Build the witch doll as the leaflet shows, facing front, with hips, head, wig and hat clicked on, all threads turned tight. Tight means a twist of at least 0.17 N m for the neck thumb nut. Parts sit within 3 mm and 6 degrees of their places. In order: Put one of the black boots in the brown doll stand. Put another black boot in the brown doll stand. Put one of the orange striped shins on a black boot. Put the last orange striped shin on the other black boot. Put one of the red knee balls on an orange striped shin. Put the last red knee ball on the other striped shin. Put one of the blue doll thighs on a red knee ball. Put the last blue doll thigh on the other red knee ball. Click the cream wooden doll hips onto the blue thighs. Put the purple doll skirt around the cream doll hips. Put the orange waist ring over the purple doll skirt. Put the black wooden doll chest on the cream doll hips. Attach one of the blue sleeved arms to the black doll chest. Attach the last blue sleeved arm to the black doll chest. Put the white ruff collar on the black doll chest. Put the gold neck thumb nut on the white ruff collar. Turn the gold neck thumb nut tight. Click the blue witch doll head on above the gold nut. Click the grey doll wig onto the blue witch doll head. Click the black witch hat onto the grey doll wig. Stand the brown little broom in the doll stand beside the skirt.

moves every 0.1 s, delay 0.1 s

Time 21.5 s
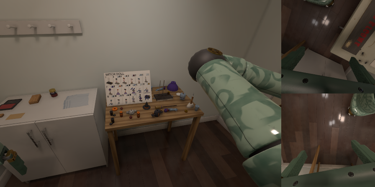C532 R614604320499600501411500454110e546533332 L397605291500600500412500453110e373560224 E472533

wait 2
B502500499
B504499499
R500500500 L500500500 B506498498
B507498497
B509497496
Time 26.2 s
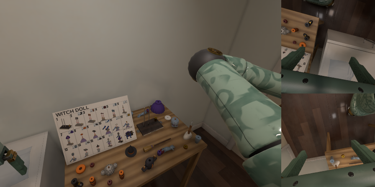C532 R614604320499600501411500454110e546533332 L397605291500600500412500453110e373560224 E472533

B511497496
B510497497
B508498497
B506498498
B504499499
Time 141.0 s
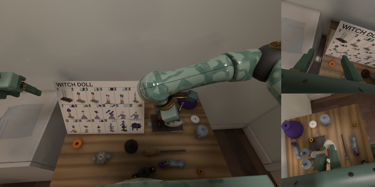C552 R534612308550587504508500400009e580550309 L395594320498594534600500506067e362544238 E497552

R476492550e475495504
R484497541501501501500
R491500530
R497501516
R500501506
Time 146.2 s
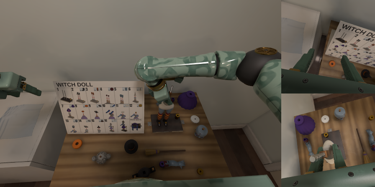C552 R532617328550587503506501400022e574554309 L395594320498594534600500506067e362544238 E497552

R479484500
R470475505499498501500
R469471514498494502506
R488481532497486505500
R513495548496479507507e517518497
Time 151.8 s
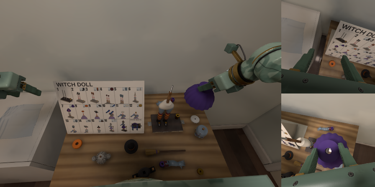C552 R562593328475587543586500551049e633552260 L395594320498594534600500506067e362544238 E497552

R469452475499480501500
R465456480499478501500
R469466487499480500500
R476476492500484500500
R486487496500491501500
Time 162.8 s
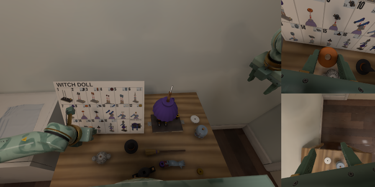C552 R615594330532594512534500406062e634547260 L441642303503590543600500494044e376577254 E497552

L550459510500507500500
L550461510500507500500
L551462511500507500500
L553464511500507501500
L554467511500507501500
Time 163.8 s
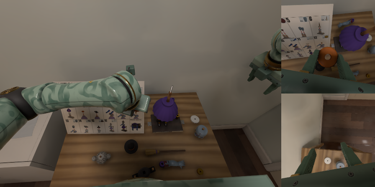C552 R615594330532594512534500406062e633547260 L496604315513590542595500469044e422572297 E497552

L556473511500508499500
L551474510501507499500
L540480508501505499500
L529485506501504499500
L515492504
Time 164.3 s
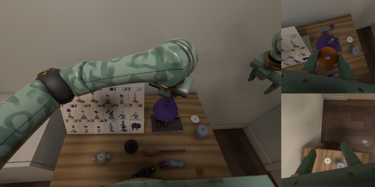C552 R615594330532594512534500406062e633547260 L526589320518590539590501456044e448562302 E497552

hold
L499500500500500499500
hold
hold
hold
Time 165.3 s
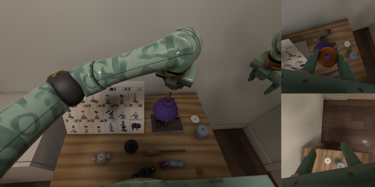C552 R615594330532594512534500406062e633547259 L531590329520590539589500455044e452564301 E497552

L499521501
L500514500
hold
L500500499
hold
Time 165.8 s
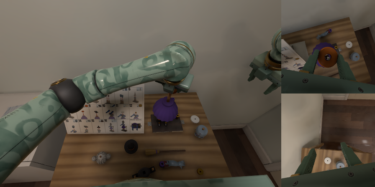C552 R615594330532594512534500406062e634547260 L531598330520590539589500454044e452569299 E497552

L499500499
L499504499
L499507498
L499508498
L500507499
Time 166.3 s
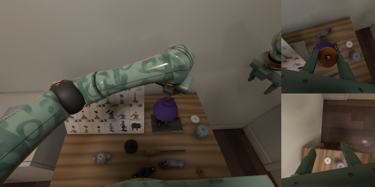C552 R615594330532594512534500406062e633547260 L531600330520590539589500454044e451570299 E497552

L500505500
hold
hold
hold
L500509499
L500518500
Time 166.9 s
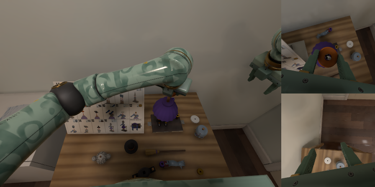C552 R615594330532594512534500406062e634547260 L531602330520590539589500455044e451571298 E497552

L499526500
L500527500
L500526499
L500520499
L500511499
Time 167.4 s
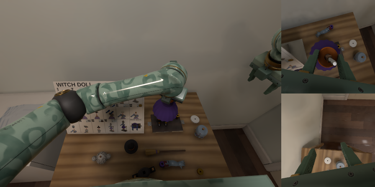C552 R615594330532594512534500406062e634547260 L531614330520590539589500455044e450577295 E497552

L500504500500500500513
L500500500
hold
hold
hold
hold
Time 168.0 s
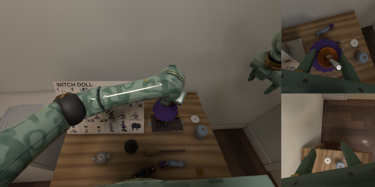C552 R615594330532594512534500406062e633547260 L531617330520590539589500455057e450579295 E497552

R488505493499500502500 L495491490e495503499
R475511485499500503500 L488483479
R462518477498500505500 L479475470
R453522472498500507500 L469470468500499500500
R447526469497500508500 L454474477499496501500
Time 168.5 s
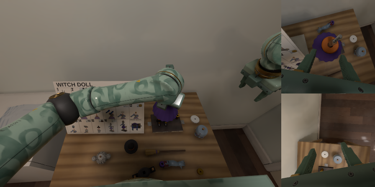C552 R604600323527596510534500406062e634547260 L525609321520590539589500454057e446579295 E497552

R444527468497500508500 L442482490498494501503
R444527468497500509500 L436487499497494501500e444489499
R444527468496500509500 L434488502498494501500e443489493
R445527468496500508500 L434488501498493502500e442488488
R445526468497500508500 L434488501498493502500e442486483
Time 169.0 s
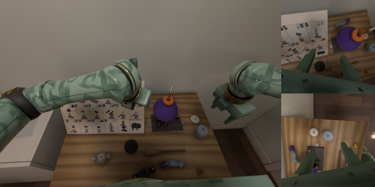C552 R575614306512599505534500406062e631554264 L495600317516590539593499463060e421574296 E497552

R445526467497500509500 L433488502498493501500e442486478
R445527467497500509500 L433488502498493501504e444486472
R445527467497500508500 L434488502498494501500e447485467
R445526467497500508500 L434487502498494501500e450484462
R445526467497500508500 L434488501498493501500e454484458
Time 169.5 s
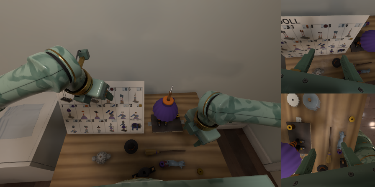C552 R546628290498600499534500406062e620569274 L461594318511592538597499474064e391567283 E497552

R445526468497500509500 L435488501498493501500e459483455
R446526468497500509500 L436488501498493501500
R446526467497500508500 L435488501498493501504
R448525468498500508500 L435488502499494501500
R452523472498500508500e466529495 L439489502499494500500
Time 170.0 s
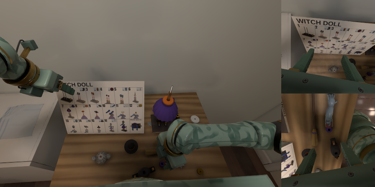C552 R518642273484598494533499406062e602590277 L427588319505593536599500486068e370558260 E497552

R470514483e478508509 L462492501499496500500
R489505494e490486524 L486496500
Re496474531
R502499502500500501500e495471532
Re492470532
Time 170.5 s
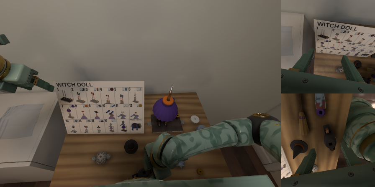C552 R507647266478597492533500406062e591591284 L413585320504593535600500490068e365551248 E497552

R500499502e488468530
Re485468528 L500500500
R500499501e482467526
R499499500e479468524 L499500500
R492503496500500501500e478483515 L481496500500498500500
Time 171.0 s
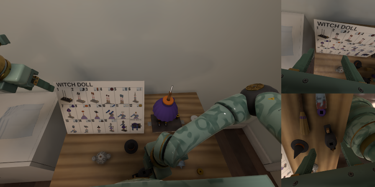C552 R507647267478597492533500406062e584575299 L413585320504593535600500490068e365552248 E497552

R484508490499500502500e477500507 L459492501499496500500
R485506490499500502500e483505502 L454491500499495500500
R493502495e492502501 L463493500
L480495500500498500500
hold
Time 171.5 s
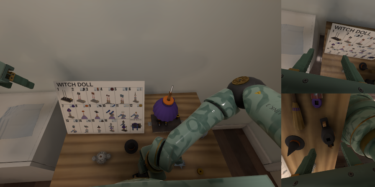C552 R503649264476597491533500406062e575572303 L396582320502594534600500496068e363546239 E497552

hold
hold
R499510498
R499520497
R500526496
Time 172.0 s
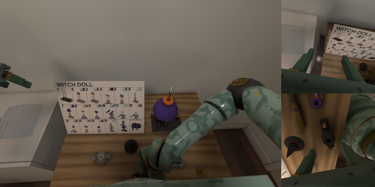C552 R502650264476597491533500406062e575573303 L395582320502594534600500496068e362545238 E497552

R501526497
R501524498
R500520499
R500511500 L500500500
hold
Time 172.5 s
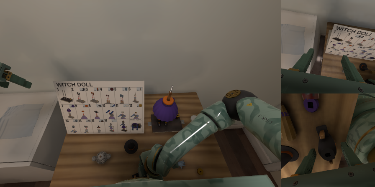C552 R502664263476597491533500406062e574581298 L395581320502594534600500496068e362545238 E497552

R501500500
R500500499500499500460
R500500499500499500460
R500499500500500500460
R500499500500501500490
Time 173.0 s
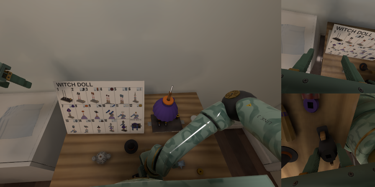C552 R502664263476597491534500406039e574582298 L395582320502594534600500496068e362545238 E497552

R500500500500500500490
R500500500500500500490
hold
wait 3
R501486500
R502472503
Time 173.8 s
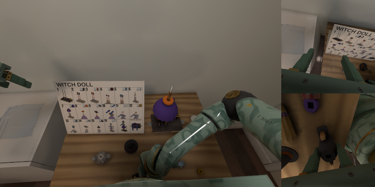C552 R502664263476597491533500406039e574582298 L395582320502594534600500496068e362545238 E497552

R506459514500502500500
R510453526500504500500
R515450534500505500500
R517450538500505500500
R518450539500506500500
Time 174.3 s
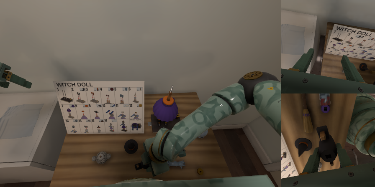C552 R505646270475597492530500405039e582565304 L395582320502594534600500496068e362545238 E497552

R518450540500506500500
R518450540500506500500
R518450540500505500500
R518450540500505501500
R518450540500506501500
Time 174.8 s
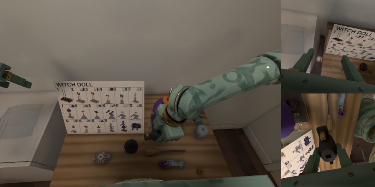C552 R516618292475597495519500402039e598539302 L395582320502594534600500496068e362545238 E497552

R518450540500506500500
R518450540500506500500
R518452538500505500500
R517455535500505500500
R514465528500504500500
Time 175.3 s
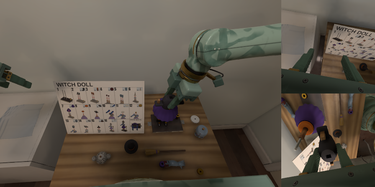C552 R525595311474596498510500401039e608524293 L395582320502594534600500496068e362545238 E497552

R510475520500503500500
R505487511
hold
hold
hold
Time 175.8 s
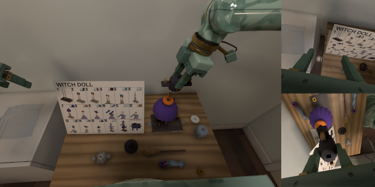C552 R530581322473596499505500400039e610520290 L395582320502594534600500496068e362545238 E497552

hold
hold
R500500499
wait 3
R499501510
R499503519e491499507
R500511516e492503507
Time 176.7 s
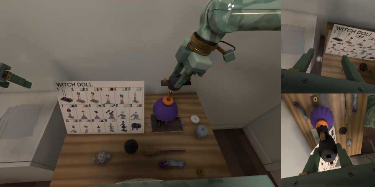C552 R530582324473596498505500400039e609520291 L395582320502594534600500496068e362545239 E497552

R500519507
R501522500
R500519499
R500514499500500499500
R500510499
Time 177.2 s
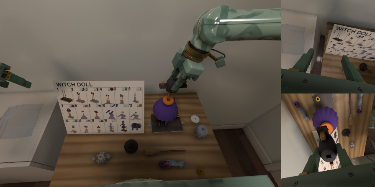C552 R530590327473596499505500400039e607524294 L395581320502594534600500496068e362545238 E497552

R500508499
R501507499
R501504499
hold
hold
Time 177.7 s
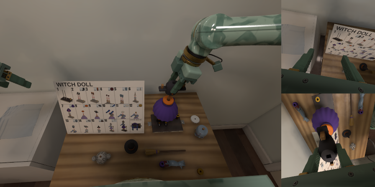C552 R530594327474596499505500400039e607526295 L395581320502594534600500496068e362545239 E497552

R500504500
R500506500
hold
hold
hold
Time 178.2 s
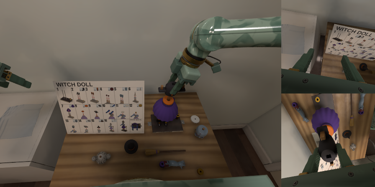C552 R529596327474597498505500400039e607527295 L395581320502594534600500496068e362545238 E497552

hold
hold
R501499500
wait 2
R501511500
R501522500
R501528499
R502525499
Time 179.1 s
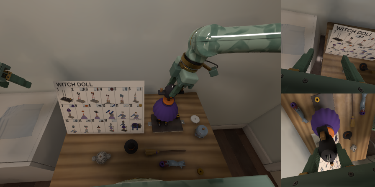C552 R529601327474596498505500400039e607529295 L395581320502594534600500496068e362545238 E497552

R502516499
R502506500500500500513
hold
hold
hold
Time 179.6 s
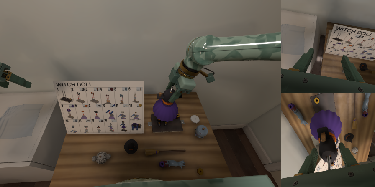C552 R530607327473596498505500400052e606533296 L395581320502594534600500496068e362545238 E497552

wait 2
R500486499
R500471500
R500455500501499500500
R499448499501495499500e501470493
R499458495505480498500
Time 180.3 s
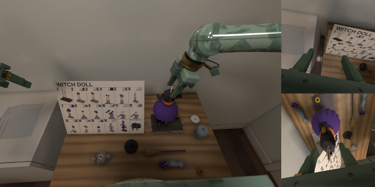C552 R530596327474596499506500400052e608528294 L395581320502594534600500496068e362545238 E497552

R500476492509464497497
R501492490510455497500
R501498490510453497500
R501500489510454497500
R501501489510454497500
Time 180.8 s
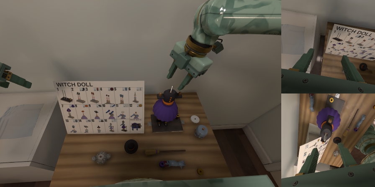C552 R530584324478598498555511417049e608524294 L395582320502594534600500496068e362545238 E497552

R501505487509453497500e501507501
R502511484508453496500
R502523479507453496500
R502534473506453496497
R503545468505457497500
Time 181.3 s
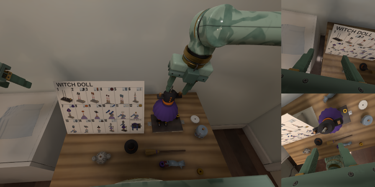C552 R531590316487599499599513498049e608530295 L395582320502594534600500496068e362545238 E497552

R503551466504461497500
R503555465503464497500
R502555465503465497500
R503555465503466498500
R503555465502467498500
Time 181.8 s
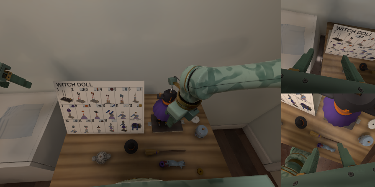C552 R532616299493600499576506565046e607549295 L395582320502594534600500496068e362545238 E497552

R503555465502467497500
R503554466502466497500
R503551467501467498500
R503548469500470498497
R502539475501476498500
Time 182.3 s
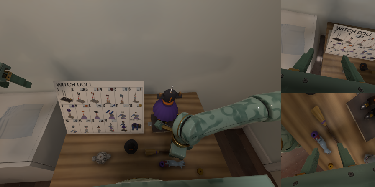C552 R533642283498600500531501595046e604570291 L395582320502594534600500496068e362545238 E497552

R502528483501482499500
R501514491500491500500
R500504496500497500500
R500499500500500500500
hold
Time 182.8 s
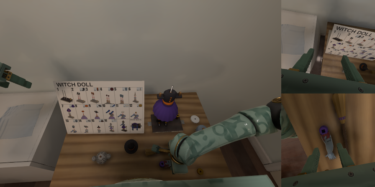C552 R533657274500600500499500600043e600578289 L395582320502594534600500496068e362545238 E497552

R500501500
R500509500500500500500
R500518500500499500500
R501524499
R501525499
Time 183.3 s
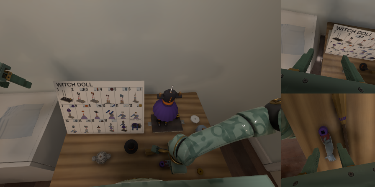C552 R533660274500600500498500600043e599580288 L395582320502594534600500496068e362545238 E497552

R501523499
R500518500
R500510500
R500503500
hold
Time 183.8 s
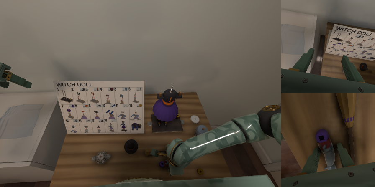C552 R533671274500600500498500600043e597584286 L395582320502594534600500496068e362545238 E497552

hold
R500500500500499500460
R500500500500499500460
R500500500500500500460
R500500499500500500490
R500500499500500500490
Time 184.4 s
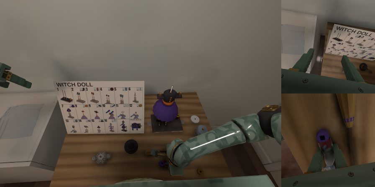C552 R533672274500600500497500600025e597584286 L395582320502594534600500496068e362545238 E497552

R500500499500500500490
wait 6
R500501500
hold
hold
R499488501500501500500
R498474503500503500500
R496459510500511500500
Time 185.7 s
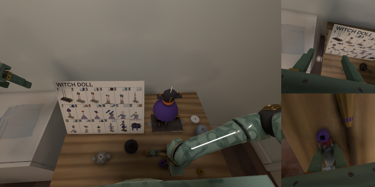C552 R533668274500600500498500600025e598584286 L395582320502594534600500496068e362545238 E497552

R494450517499519500500
R492444524499526500500
R491443528500530499500
R490443530500532499500
R490443530500532500500
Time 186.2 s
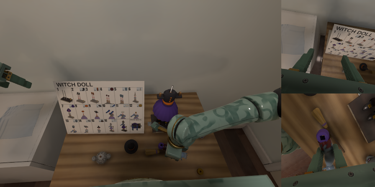C552 R530642284500600500538500593025e600570293 L395582320502594534600500496068e362545238 E497552

R490443530500532500500
R491443529500532500500
R490443529500532500500
R490444530500533500500
R490453532500536500500
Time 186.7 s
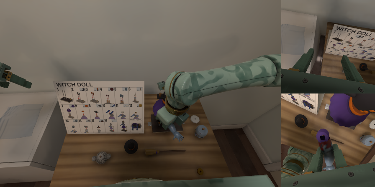C552 R525612300500600500582500557025e598549301 L395582320502594534600500496068e362545238 E497552

R490465534500537500500
R491480529500532500500
R493492522500523500500
R497499511500512500500
hold
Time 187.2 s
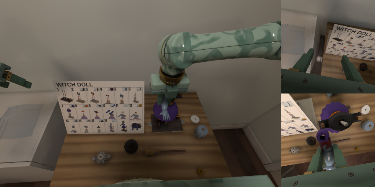C552 R521600313500600499600500509025e593534304 L395582320502594534600500496068e362545238 E497552

R500500500501501500500
R500499499
hold
R501500500500499500500
R501502505500497500500
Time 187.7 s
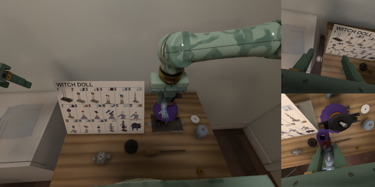C552 R521600314500600500600500505025e593534304 L395582320502594534600500496068e362545238 E497552

R501503509500495500500
R501505507500496500500
R500507503
R500508500
R500507499
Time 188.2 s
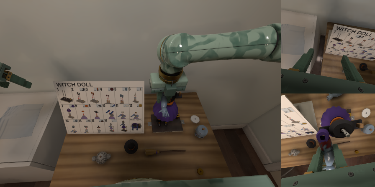C552 R521602317500600500600500510025e593536304 L395582320502594534600500496068e362545238 E497552

hold
hold
hold
R501506500
R501512500
